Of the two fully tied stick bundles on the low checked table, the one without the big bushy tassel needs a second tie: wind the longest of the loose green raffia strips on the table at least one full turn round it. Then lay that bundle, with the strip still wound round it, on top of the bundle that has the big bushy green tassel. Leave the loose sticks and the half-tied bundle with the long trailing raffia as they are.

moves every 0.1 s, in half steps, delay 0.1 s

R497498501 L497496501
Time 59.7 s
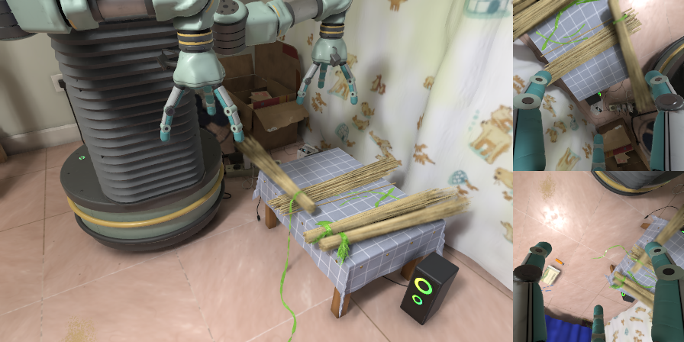C534 R473571398500600500588500547142t500418647i571541647m429541647e403513387 L546580464500600500412500453142t500582647i571459647m429459647e483531436

R497500501 L498500499
R497506501e502510501 L498504499e500510500
R497510501e504512501 L500510500
Re504512501
L499502502
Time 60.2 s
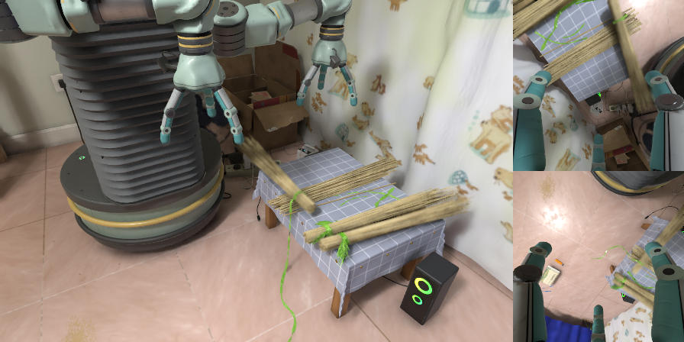C534 R473572398500600500588500547142t500418647i571541647m429541647e403514387 L546582464500600500412500453142t500582647i571459647m429459647e483532436

hold
hold
hold
R482498496501498492500t500504500i497498500m503498500 L497500489t500496500i496502500m504502500
R465500490501494484500t500512500i490494500m510494500 L499502478t500495500
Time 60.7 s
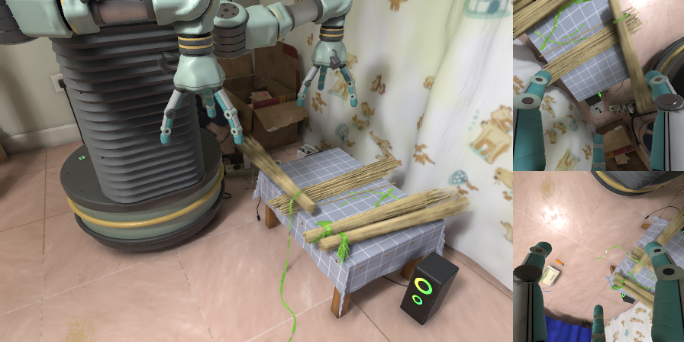C534 R473573398500600500588500547142t500418647i571541647m429541647e403514387 L546582464500600500412500453142t500582647i571459647m429459647e483533436

R441502482503490472500i490494500m510494500 L498504461t500495500i496502500m504502500
R423504478506486464500t500510499i491495499m509495499 L498504449t500496500i496502500m504502500
R411504475506484458500t500506499i491495499m509495499 L498506442t500497500i496502500m504502500
R407506475506484456500t500505500i490495500m510495500 L499508439t500497500i496502500m504502500
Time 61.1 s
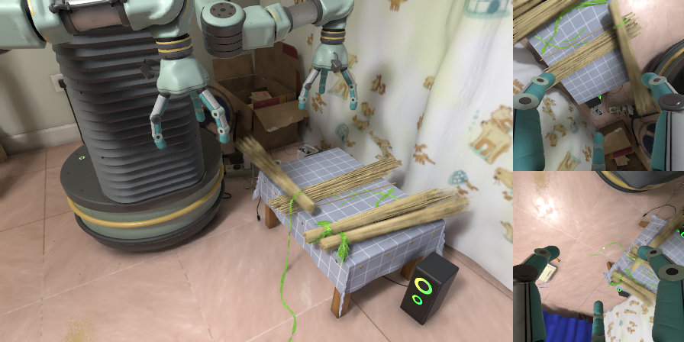C534 R466573396512599502585489551123t500431647i560535647m440534647e390519381 L546583460500600500412500453136t500576647i566462647m434462647e481532435

R405506475507484454500t500505500i489494500m511494500 L499510439t500497500i497502500m503502500
R405506475506482456500t500506500i489494500m511494500 L501510439t500497500i497502500m503502500
R406506473506482456500t500508500i490494500m510494500 L499510439t500497500i497502500m503502500
R406506473504482455500t500509500i490494500m510494500 L499508439t500497500i497502500m503502500
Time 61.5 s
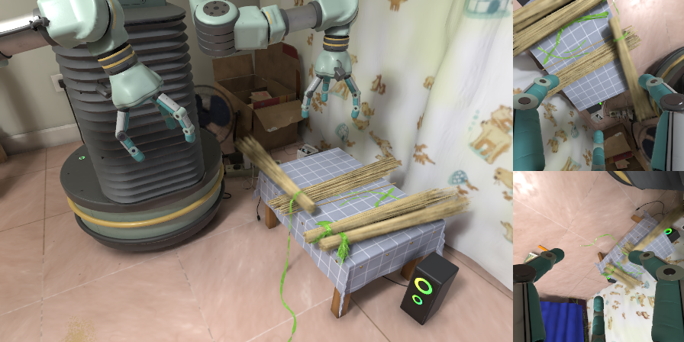C534 R452574391535593507575467557100t500437646i548528647m452528647e363530377 L546585450500600500412500453126t500572647i561464647m439464647e478531433

R408506473507484454500t500509500i490494500m510494500 L499508439t500497500i497502500m503502500
R408508473507484454500t500509500i490494500m510494500 L501508439t500497500i497502500m503502500
R408508473507484454500t500508500i490494500m510494500 L501510439t500497500i496502500m504502500
R410508474506484456500t500511500i490494500m510494500 L501510439t500497500i496502500m504502500
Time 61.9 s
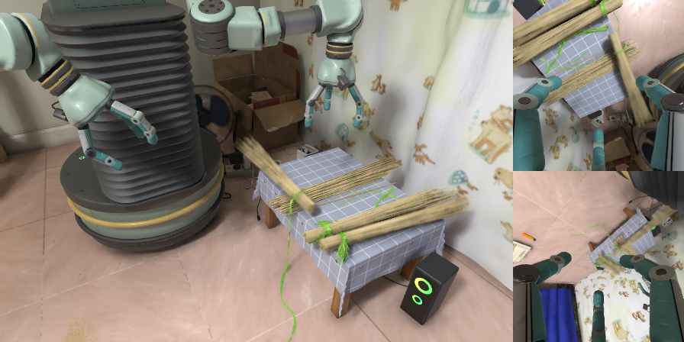C534 R438575387556581515559448562074t500448646i536521647m464521647e336538383 L546587440500600501412500453118t500568647i558467647m442467647e477530432

R424504476504486463500t500512500i490494500m510494500 L500508449t500497500i496502500m504502500
R441502482501490471500t500512500i496497500m504497500 L500506462t500497500i496502500m504502500
R466500489t500512500i496497500m504497500 L499502478t500497500i496502500m504502500
Rt500512500i497498500m503498500 L499500489t500497500i496502500m504502500
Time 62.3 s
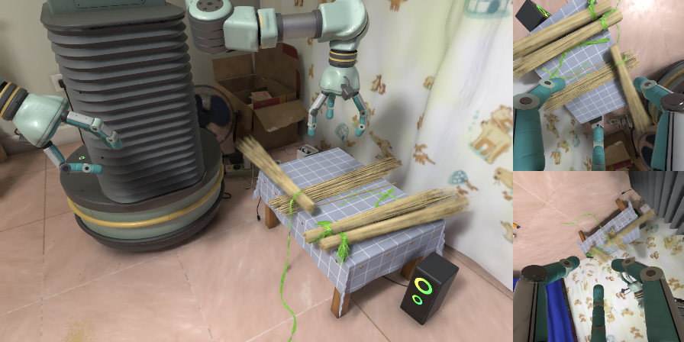C534 R426576383571567522541435565049t500462647i526515647m474515647e317541391 L546588431500600501412500453109t500564647i553469647m447469647e477529432

R496498501501498496500t500503499i494497498m506497498 Lt500496500i496503500m504503500
Rt500512495i480489491m520489491 Lt500496500i496503500m504503500
Rt500502499i497499499m503499499 Lt500496500i496503500m504503500
Rt500513497i488493495m512493495 Lt500497500i496502500m504502500
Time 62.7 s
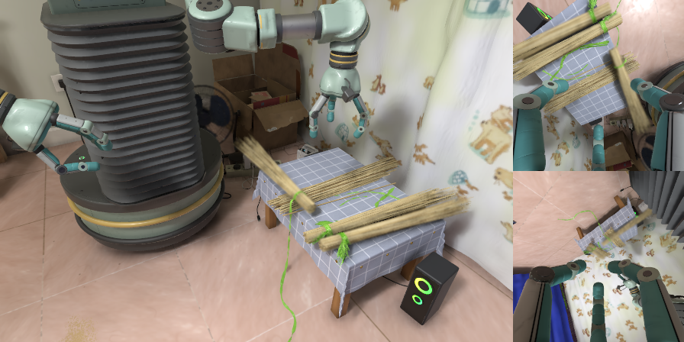C534 R424576383573564524537434565031t500472645i518511644m482511644e315541393 L546589430500600500412500453099t500560647i549472647m451472647e476529432

Rt500497503i510506505m490506505 Lt500496500i496502500m504502500
Rt500497503 Lt500496500i496502500m504502500
Rt500494503 Lt500496500i496502500m504502500
R501496503 L501496503t500496500i496502500m504502500
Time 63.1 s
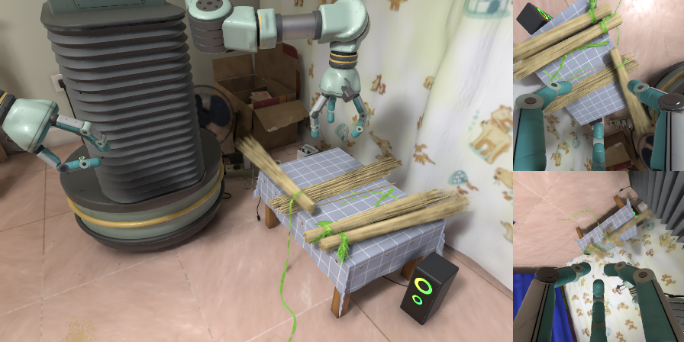C534 R424576383573564524537433565028t500476646i518511645m482511645e315541393 L546589430500600500412500453089t500555647i544474647m456474647e476529432

R501496504 Lt500496500i496503500m504503500
Lt500496500i496503500m504503500
Lt500495500i496503500m504503500
Lt500495500i495502500m505502500
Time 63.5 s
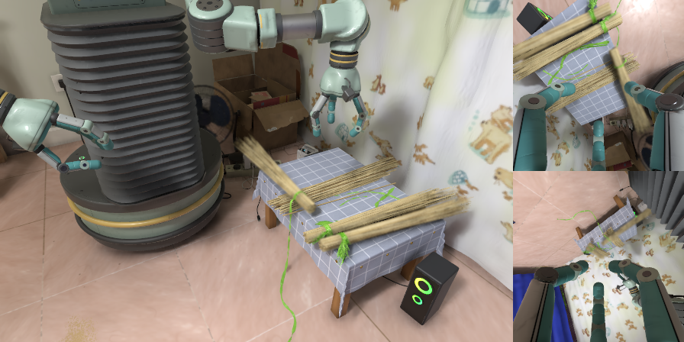C534 R424576383573564524537433565036t500474647i522513647m478513647e315541393 L546588430500600500412500453079t500551647i540477647m460477647e477529432

L499498502t500495500i495502500m505502500
Lt500495500i495502500m505502500
Lt500495500i496503500m504503500
L501498503t500495500i495503500m505503500
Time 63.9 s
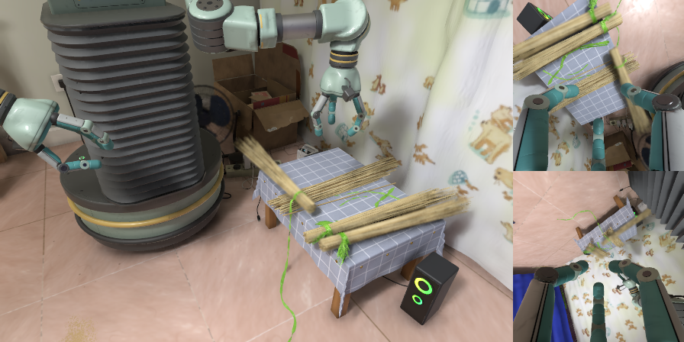C534 R424576383573564524537433565036t500474647i522513647m478513647e315541393 L546588430500600500412500453068t500545647i535480647m465480647e477529432

L503500505501502498500t500495500i495503500m505503500
L508502509503504497500t500495500i495503500m505503500
L513504513506508496500t500494500i495503500m505503500
L517506518508510494500t500494500i495503500m505503500
